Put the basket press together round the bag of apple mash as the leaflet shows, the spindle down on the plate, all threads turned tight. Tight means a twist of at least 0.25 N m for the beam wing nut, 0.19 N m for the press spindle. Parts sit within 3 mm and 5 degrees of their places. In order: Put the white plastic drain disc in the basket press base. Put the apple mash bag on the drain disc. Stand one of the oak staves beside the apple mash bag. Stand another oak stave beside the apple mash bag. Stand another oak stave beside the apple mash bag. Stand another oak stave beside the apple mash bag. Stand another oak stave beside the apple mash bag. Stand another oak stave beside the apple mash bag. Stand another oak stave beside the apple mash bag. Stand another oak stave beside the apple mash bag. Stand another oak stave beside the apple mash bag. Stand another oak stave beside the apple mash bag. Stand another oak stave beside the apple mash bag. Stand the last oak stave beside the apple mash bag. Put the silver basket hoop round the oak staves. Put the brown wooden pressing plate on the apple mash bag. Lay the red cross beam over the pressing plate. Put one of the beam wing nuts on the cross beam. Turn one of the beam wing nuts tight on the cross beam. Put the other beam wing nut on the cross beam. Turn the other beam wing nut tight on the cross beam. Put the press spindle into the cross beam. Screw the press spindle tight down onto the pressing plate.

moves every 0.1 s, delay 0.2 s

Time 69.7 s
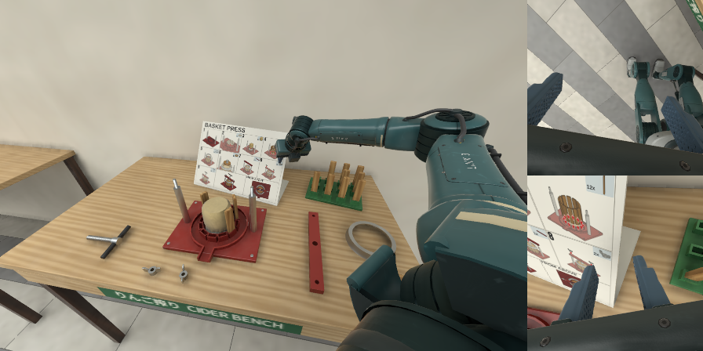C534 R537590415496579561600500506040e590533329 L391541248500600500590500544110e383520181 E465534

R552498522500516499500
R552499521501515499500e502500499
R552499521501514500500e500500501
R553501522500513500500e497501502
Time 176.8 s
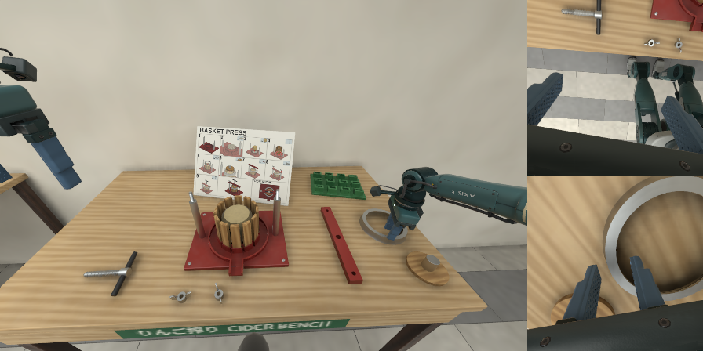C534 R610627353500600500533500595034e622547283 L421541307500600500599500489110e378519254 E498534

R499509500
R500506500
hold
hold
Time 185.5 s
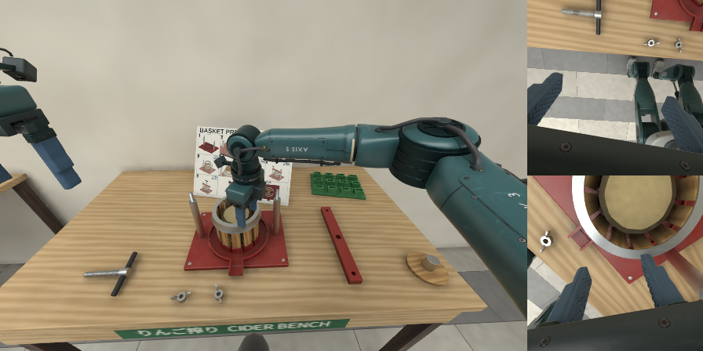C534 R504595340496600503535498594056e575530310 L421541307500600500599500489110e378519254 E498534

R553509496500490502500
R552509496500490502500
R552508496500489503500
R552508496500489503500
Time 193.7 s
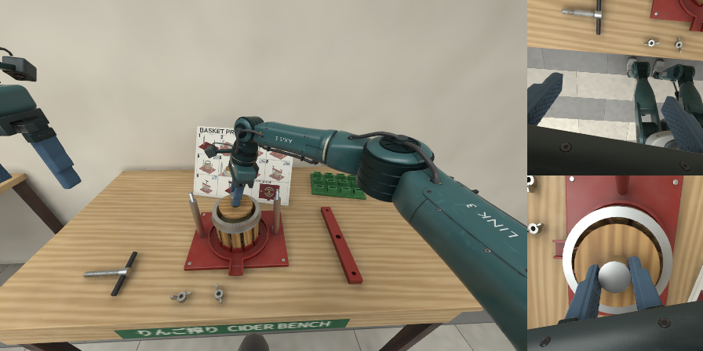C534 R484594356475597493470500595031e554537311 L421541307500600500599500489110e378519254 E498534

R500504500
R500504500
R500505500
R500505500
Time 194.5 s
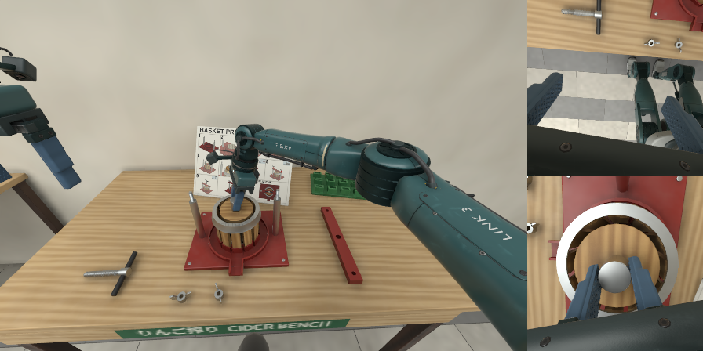C534 R484599357475597493470500595031e554540311 L421541307500600500599500489110e378519254 E498534

R500505500
R500503500
R500499500
R500499500
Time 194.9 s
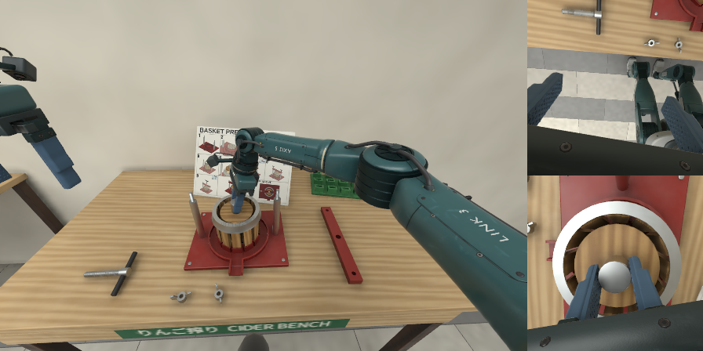C534 R484600357475597493470499595031e554540311 L421541307500600500599500489110e378519254 E498534

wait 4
R500500500500500500517
hold
hold
hold
R500499500
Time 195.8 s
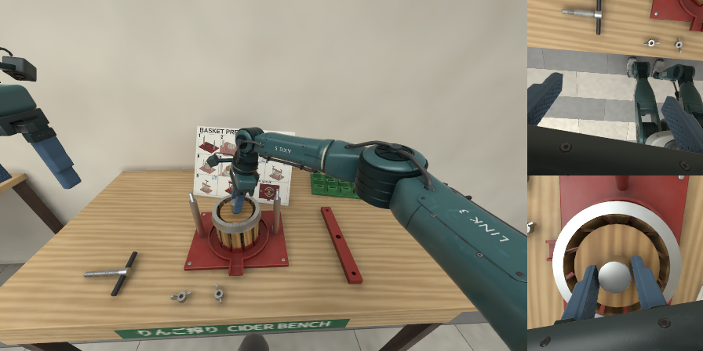C534 R484600357475597493470499595045e554540311 L421541307500600500599500489110e378519254 E498534

R500490499
R501479499
R505472495500503500500
R511473489500507500508
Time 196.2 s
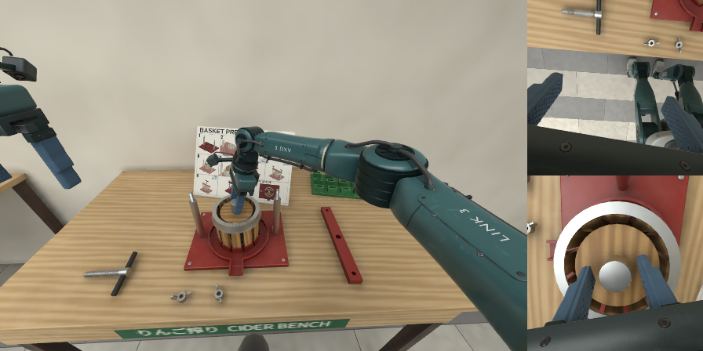C534 R484597356475597493470499595048e555538311 L421541307500600500599500489110e378519254 E498534

R522485480500513500500
R532499471500520500500
R539511469500525500500
R543518472500529500500
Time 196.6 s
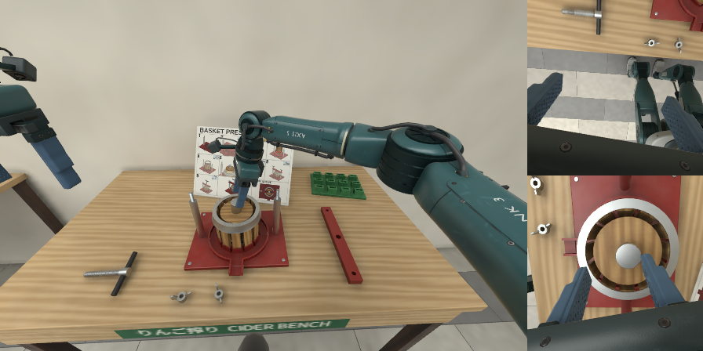C534 R493589348474597498489499599056e571532311 L421541307500600500599500489110e378519254 E498534

R546521481499532500500
R548521490499533500500
R548521498499533500500
R548521504499533500500e532501484
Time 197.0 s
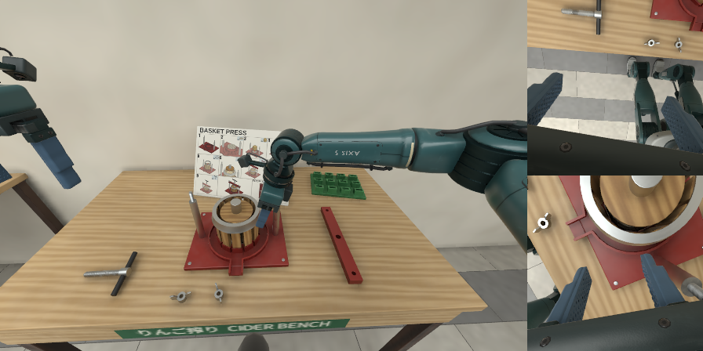C534 R510596340475596509528499596056e593530305 L421541307500600500599500489110e378519254 E498534

R547520509499533500500e527502485
R547520512500533500500e525505485
R548521514500533500500e522508486
R549520516499533500500e519508487
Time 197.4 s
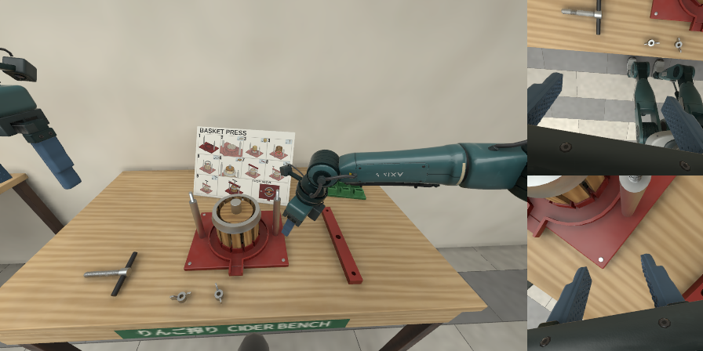C534 R530605342481596519570500571056e606532298 L421541307500600500599500489110e378519254 E498534

R550521517499531500500e515508489
R551523517500529500500
R549524516500525500500
R545526514500521500500
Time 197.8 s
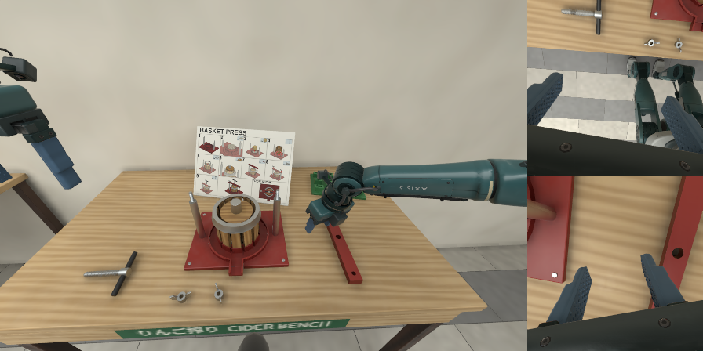C534 R555615350493597525597501526056e614536293 L421541307500600500599500489110e378519254 E498534

R530524509500514499500
R515522505500507499500
R505514502
hold
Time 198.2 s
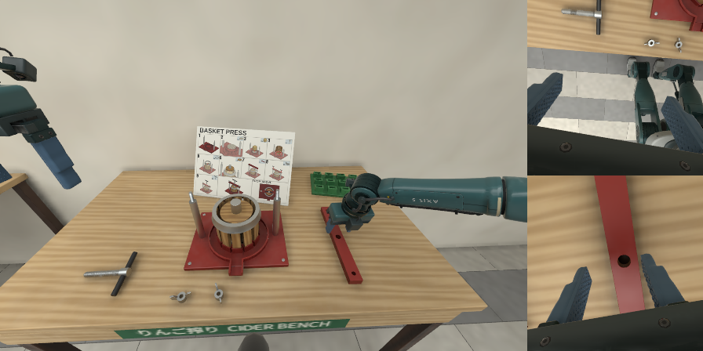C534 R568626354499597525600500503056e616541291 L421541307500600500599500489110e378519254 E498534

hold
hold
R499506500501501500500
R499513500
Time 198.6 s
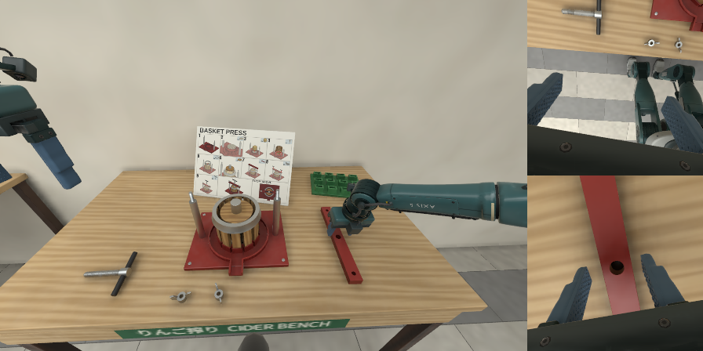C534 R569627354499597526600500503056e616542291 L421541307500600500599500489110e378519254 E498534

R499515500500501500500
R500513500
R500508499
hold
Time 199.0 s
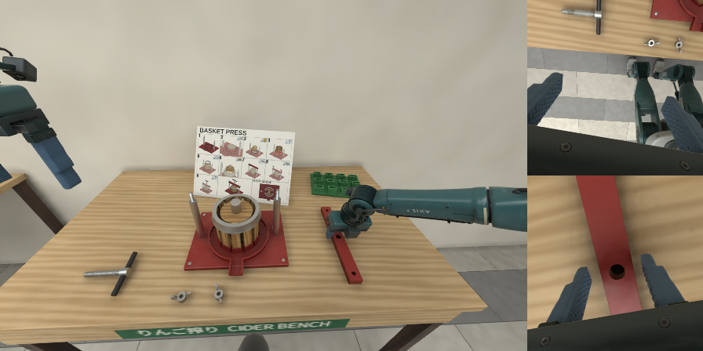C534 R569633354500597526600500502056e615544292 L421541307500600500599500489110e378519254 E498534

R500500500
R500500500500500500464e499498501
Re499498501
hold
hold
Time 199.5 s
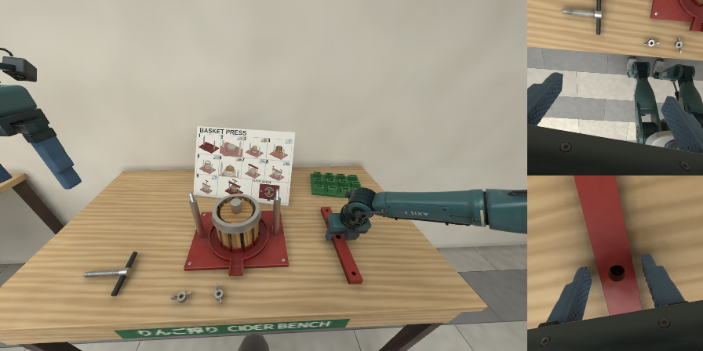C534 R569634354499596526600500502051e614544292 L421541307500600500599500489110e378519254 E498534

hold
hold
R499498500
R500487500
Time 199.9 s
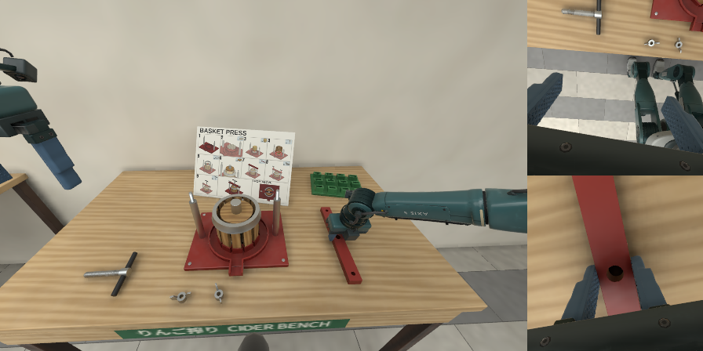C534 R569634354500597526600500502036e614544292 L421541307500600500599500489110e378519254 E498534

R500472501
R500456501501498500500
R499447500500497500500e508476491
R500443500500498500500e508475490
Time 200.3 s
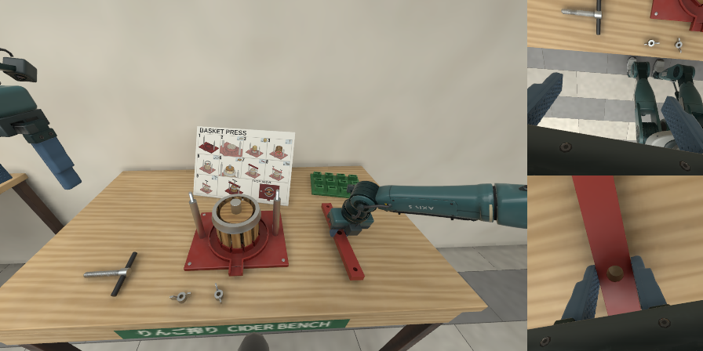C534 R569621354499597526600500504036e617540290 L421541307500600500599500489110e378519254 E498534

R499444500500497500500e506478491
R496444500500496500500e504479492
R491445500501494500500e500481496
R482449501501490500500e495482501
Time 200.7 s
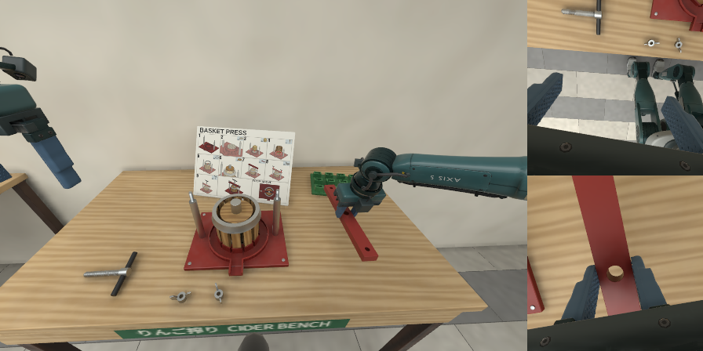C534 R568600354498597525600500508036e619530286 L421541307500600500599500489110e378519254 E498534

R474455502500487500500e489483507
R468465502500484500500e485486511
R465474501501482500500e484489512
R466483501501482500500e483493513
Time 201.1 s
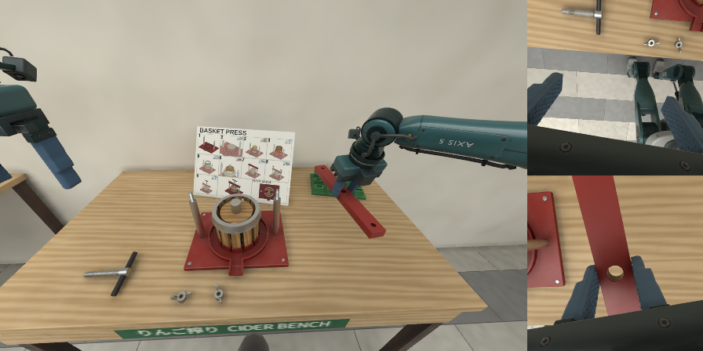C534 R556580354492597524595500530036e615523288 L421541307500600500599500489110e378519254 E498534

R467488501500482500500e482494513
R468493501500482500500
R468494501501482500500
R468496500500482500500
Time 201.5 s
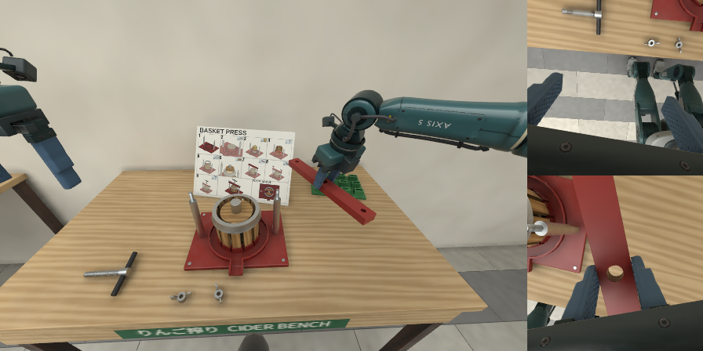C534 R543576355487597522585500552036e607521294 L421541307500600500599500489110e378519254 E498534

R469497500500482500500
R469497501500482501500
R469497501501482501500
R470497500501482500500
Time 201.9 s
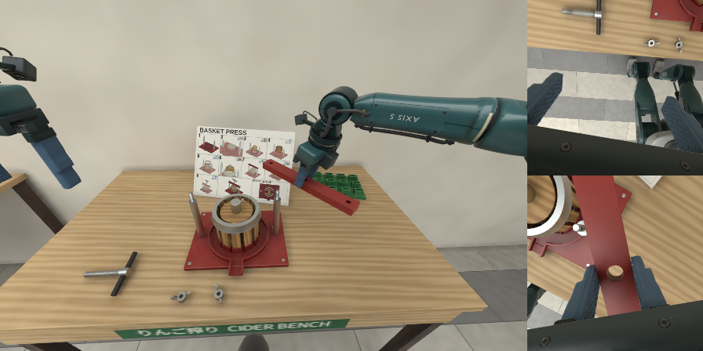C534 R530575355481597517568500573036e599522300 L421541307500600500599500489110e378519254 E498534

R469496500500482500500
R469496500500482500500
R468497500500482500500
R467497500501482500500
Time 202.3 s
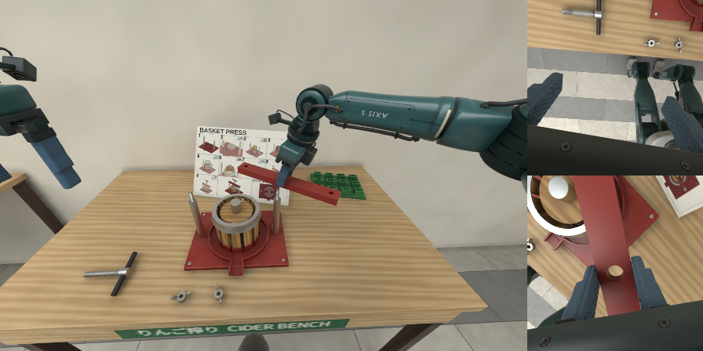C534 R516574355477597512545500589036e589523305 L421541307500600500599500489110e378519254 E498534

R466497501501482500500
R463497501500482501500
R461498500500482501500
R459502500500483500500
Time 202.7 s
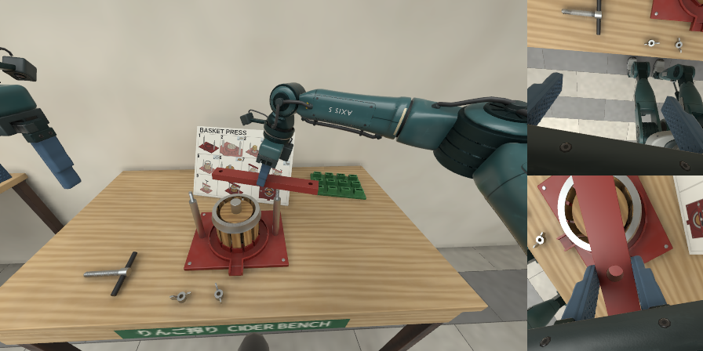C534 R501574356474597505519500598036e575525309 L421541307500600500599500489110e378519254 E498534

R461504501500485500500
R473509501501490500500
R487512500501496500500
R497508500
